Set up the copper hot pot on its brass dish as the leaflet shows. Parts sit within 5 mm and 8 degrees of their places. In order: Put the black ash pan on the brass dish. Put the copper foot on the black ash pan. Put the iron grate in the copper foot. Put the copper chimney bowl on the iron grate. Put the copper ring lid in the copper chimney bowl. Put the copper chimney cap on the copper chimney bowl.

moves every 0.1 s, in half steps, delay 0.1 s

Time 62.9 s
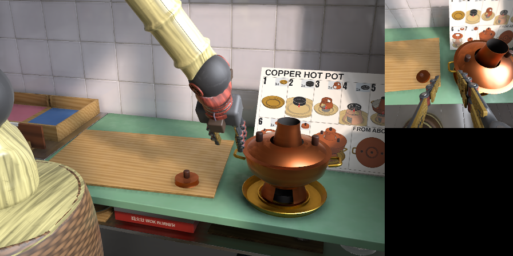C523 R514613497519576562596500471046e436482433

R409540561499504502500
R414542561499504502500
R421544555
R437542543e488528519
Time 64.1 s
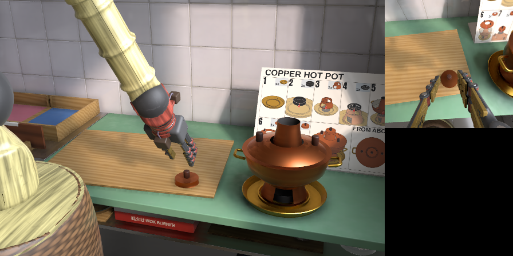C523 R489632515520578560595500468046e429491440

hold
R501498498
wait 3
R501512506
R503528512503500500500e526520522
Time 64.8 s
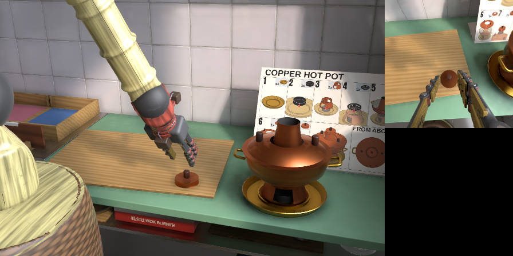C523 R489632515520578560595500468046e430492440

R506544519e539528535
R509548522
R506544519501500498500e533534532
R503530512502500497463e528522529
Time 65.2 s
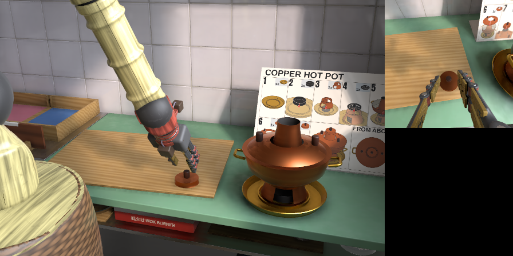C523 R491641520520577560595501468046e437498447

R501518508e525514524
R501514506e517512518
hold
hold
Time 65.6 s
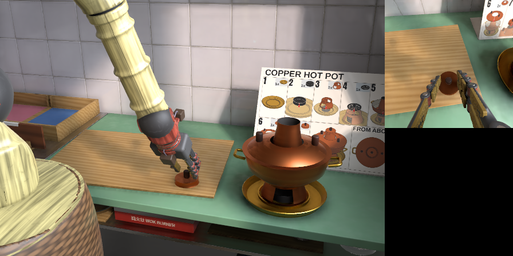C523 R491645522521576561595500468037e441500450

R498496499500500500500
hold
hold
R498478499
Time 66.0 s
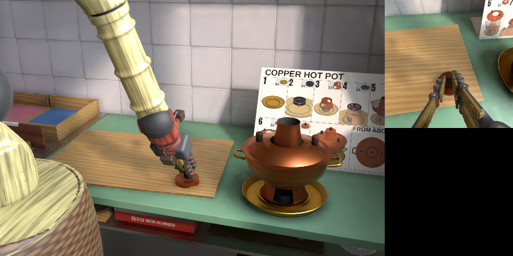C523 R491645522521576561595500468017e441500450

R501456498
R508424499500502500500
R516406495500504500500
R532394491500508500500
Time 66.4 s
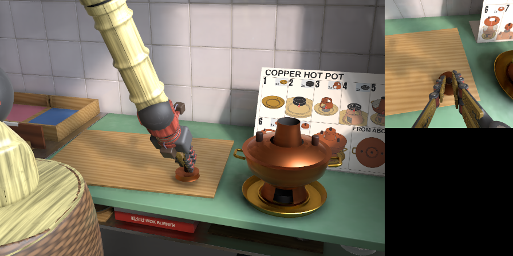C523 R492636521522577561594500467017e437490447

R545394487500510500500
R559400485500512500500
R569406482502514501500
R577414478500514500500
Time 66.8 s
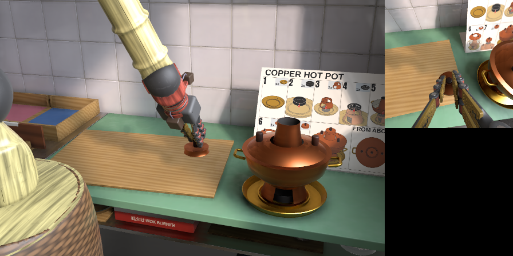C523 R503614518527576559591500459017e436476444

R584418475500514500500
R588424473500516500500
R592428471500516500500
R593432473501516498500
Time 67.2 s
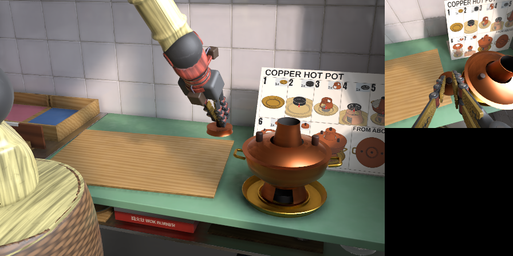C523 R518601514531577556587501451017e441466442

R594436471501514498500
R596440472500514497500
R597444471498514499500
R597454471500514497500
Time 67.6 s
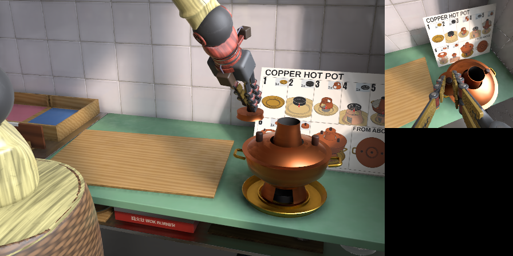C523 R538589509537577553582500443017e447461441

R592468471501510498500
R570492477501506498500
R546514485
R522522491
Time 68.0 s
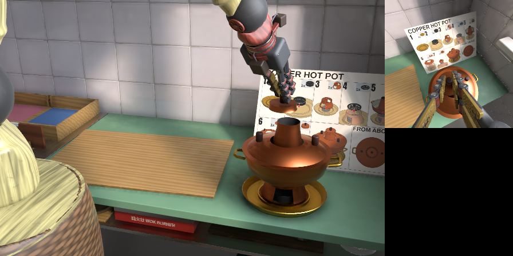C523 R555585504539577551579501438017e456463441

R506518495500502497500
R497508498
hold
hold
